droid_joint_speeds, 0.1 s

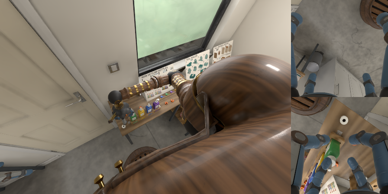R joints 45 62 -107 127 58 -95 103, 457 -81 988, 0 -1 -100, 95 -32 0, 65, tips 0 -43 179, 42 0 179, 0 42 179, -42 0 179. L joints -74 -66 102 137 81 -115 117, 366 516 1193, 0 0 -100, 0 -100 0, 195, tips 0 110 179, 110 0 179, 0 -110 179, -110 0 179. Torso joints 504. Base. Head -35 55. Camera 94 -38 1738, 47 -33 -82, -57 -82 0

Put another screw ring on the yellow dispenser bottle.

[-0.35, 0.17, -0.33, -0.32, -0.04, 0.50, -1.44, 0.66, 0.000, 0.000, 0.000, 0.000, 0.000, 0.000, 0.000, 0.000, 0.000, 0.000, 0.000, 0.000, 0.00, 0.00, 0.01, 0.00, 0.01, 0.00, 0.01, 0.00, 0.000, 0.000, 0.000, 0.000, 0.000, 0.000, 0.000, 0.000, 0.000, 0.000, 0.000, 0.000, -0.003, 0.000, 0.000, 0.00, 0.00, 0.00]
